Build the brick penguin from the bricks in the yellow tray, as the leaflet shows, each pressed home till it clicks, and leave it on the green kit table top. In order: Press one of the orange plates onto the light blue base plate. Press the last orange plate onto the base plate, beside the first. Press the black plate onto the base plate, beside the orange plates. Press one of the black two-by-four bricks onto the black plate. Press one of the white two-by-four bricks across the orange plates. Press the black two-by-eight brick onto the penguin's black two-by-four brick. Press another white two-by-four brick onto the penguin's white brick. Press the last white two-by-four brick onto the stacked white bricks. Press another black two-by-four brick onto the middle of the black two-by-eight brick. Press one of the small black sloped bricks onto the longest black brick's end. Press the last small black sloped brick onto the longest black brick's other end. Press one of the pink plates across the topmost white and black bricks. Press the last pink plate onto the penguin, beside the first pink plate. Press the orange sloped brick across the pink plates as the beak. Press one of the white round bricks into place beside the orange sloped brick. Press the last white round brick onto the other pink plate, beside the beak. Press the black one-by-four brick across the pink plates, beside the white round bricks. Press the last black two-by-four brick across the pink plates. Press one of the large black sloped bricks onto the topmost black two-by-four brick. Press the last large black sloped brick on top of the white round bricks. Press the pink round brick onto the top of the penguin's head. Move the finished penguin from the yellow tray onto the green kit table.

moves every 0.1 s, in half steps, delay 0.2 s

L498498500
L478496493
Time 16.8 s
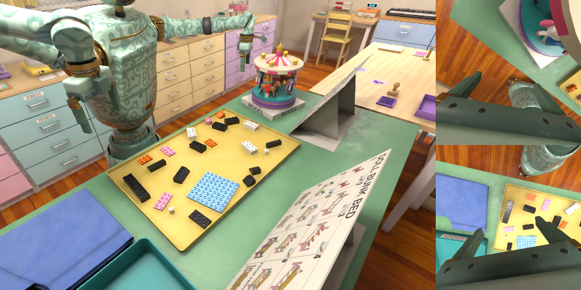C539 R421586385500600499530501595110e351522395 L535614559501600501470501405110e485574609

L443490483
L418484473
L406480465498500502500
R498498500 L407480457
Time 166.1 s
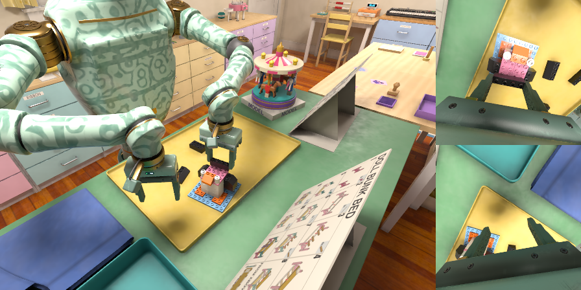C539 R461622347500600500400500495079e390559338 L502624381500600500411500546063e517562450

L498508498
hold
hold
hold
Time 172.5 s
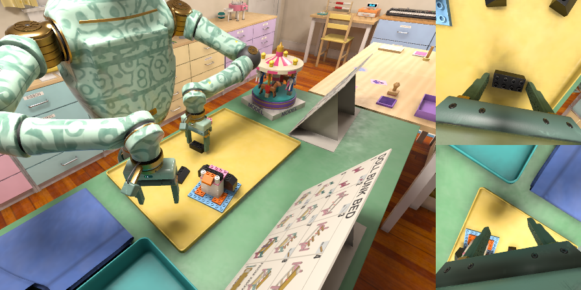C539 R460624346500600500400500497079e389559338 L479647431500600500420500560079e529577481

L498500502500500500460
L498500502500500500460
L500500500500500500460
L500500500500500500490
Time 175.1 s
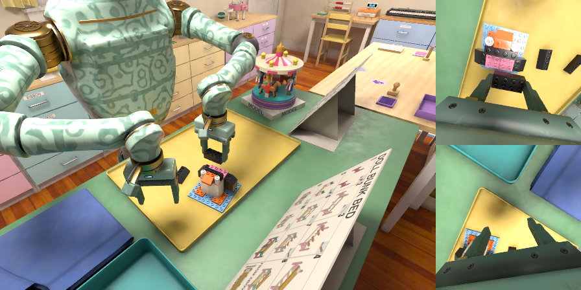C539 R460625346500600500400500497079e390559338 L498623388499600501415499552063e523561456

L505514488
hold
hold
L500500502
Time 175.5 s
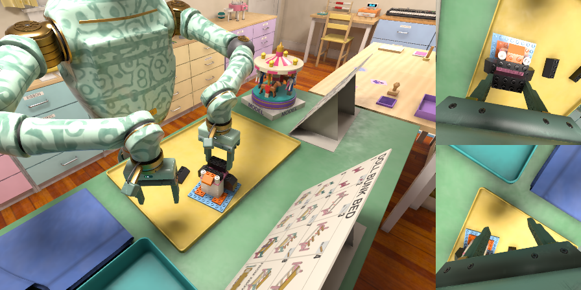C539 R460625346500600500400500497079e390559338 L500625382500600500414500551063e519562452

hold
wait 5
L494502492
L489504487
L491506488500498500500
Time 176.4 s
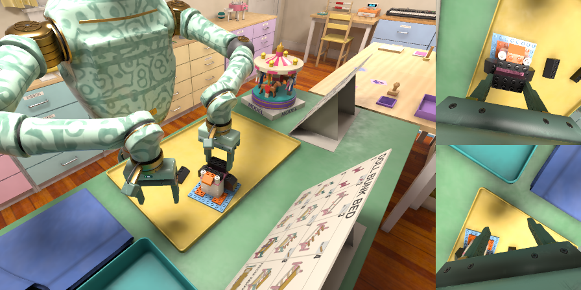C539 R460625346500600500400500497079e389559338 L500625382500600500414500551063e518562452

L496506496
L498506502
L498508502
L500510502
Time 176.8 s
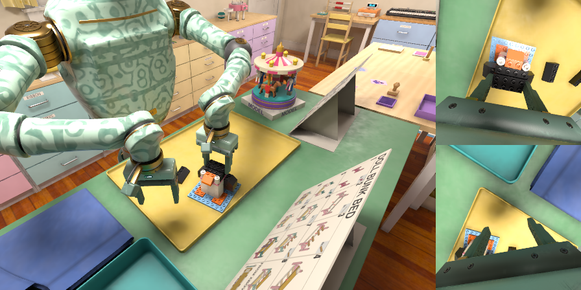C539 R460625346500600500400500497079e389559338 L499627380500600500414500550063e516563449

L500516502
L500522502
R502500500 L500528502500500500500
hold
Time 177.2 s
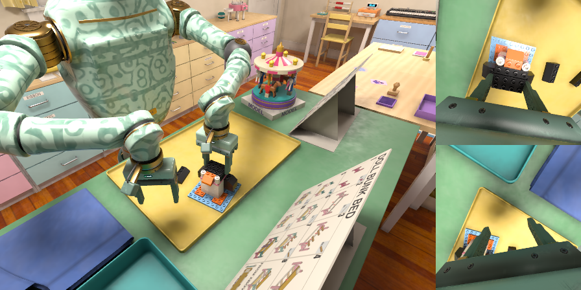C539 R460624346500600500400500497079e389559338 L499627380500600500414500550063e516564450

hold
L500520502
hold
L500516502
R500502504500506500500 L500508502
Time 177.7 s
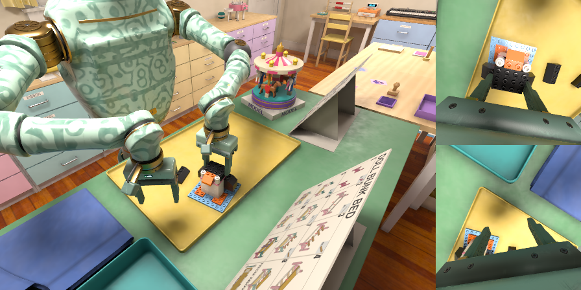C539 R460624346500600500400500497079e390559338 L499629380500600499414501550063e516564450

R503504510500512500500 L500500502502500500511
R503508520500524502500
R504510530500536502500 L500496502
R504514542500552500500 L498482502
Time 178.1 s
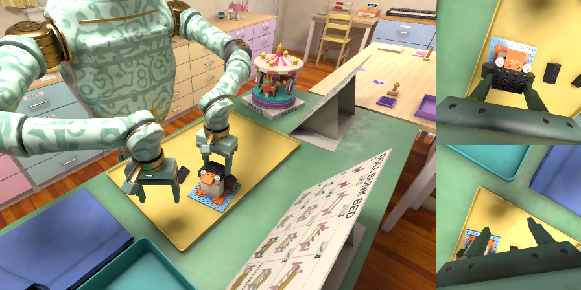C539 R461625348500600500400500504079e390560338 L499629380500600500414500550074e516564450

R507518552500562500500 L500466502
R507520560500572500500 L507456510
R508520564500578502500 L517454523500500500473
R508520566500580502500 L533478546
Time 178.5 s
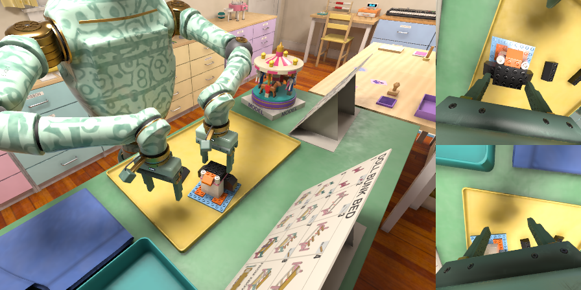C539 R462628355500600500407500537079e393560339 L499625380500600500413500550074e517562450

R510520566500580500500 L548508567
R510520568500580500500 L561538585
R508518566500580502500 L565552590
R508518566500580502500 L554558577
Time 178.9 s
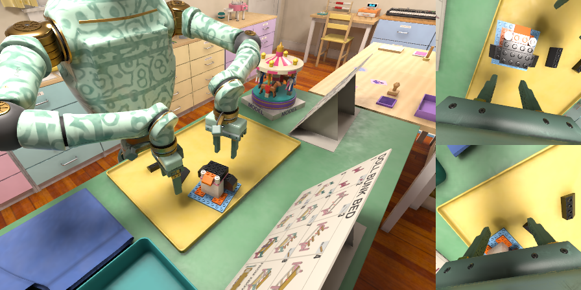C539 R464633369500600500443500582079e400561341 L506621389500600500413501550047e525560459

R507520562500576500500 L539554556
R505520554500568500500 L522540533
R505520546502558500500 L509524514500500500500
R504516534502544500500 L502510504
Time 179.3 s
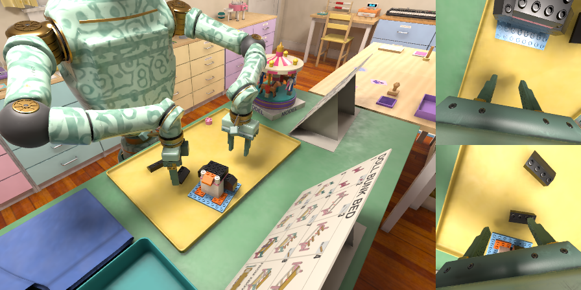C539 R466638384500600499504501600079e409562344 L518634406500600500413500550047e532566475

R501514524500532500500
R501510516500518500500
R500506508
R500502502500502500500
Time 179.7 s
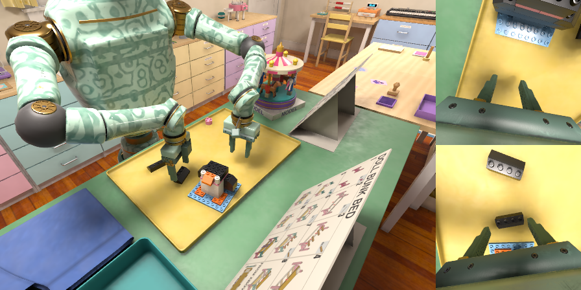C539 R467642391500600500534500594079e414565347 L519636407500600500414500550047e532568477

hold
hold
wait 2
R500510500
R500520498
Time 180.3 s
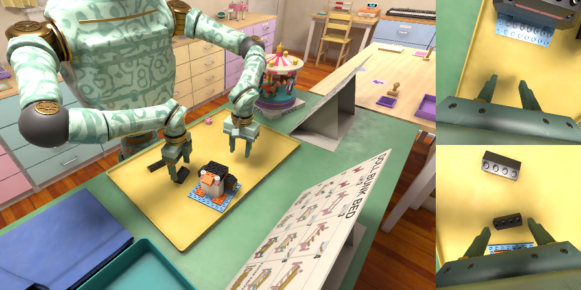C539 R467642392500600500535500593079e415565348 L519636407500600500414500550047e532568477

R500524500
R500522500
R498516502
hold
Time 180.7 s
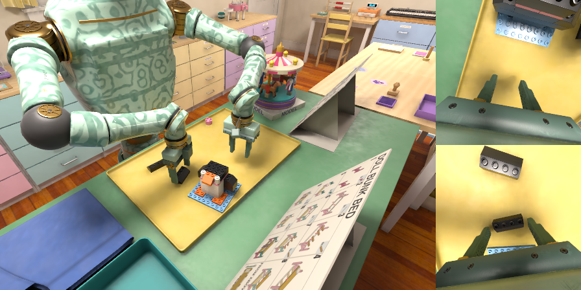C539 R467646391499600500535500594079e415567349 L518636407500600500414500550047e532568477

R500500500
R500500500
R500500500500500498460
R498500500500500498460
R498498500500500500460
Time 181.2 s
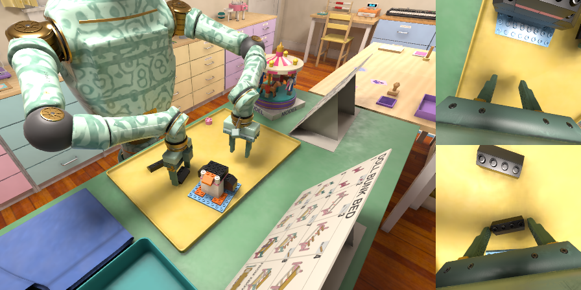C539 R467648391500600500535500594079e414569349 L518636407500600500414500550047e532568477

R500498502500500500490
R500498502500500500490
R498500500500500500490
R498500500
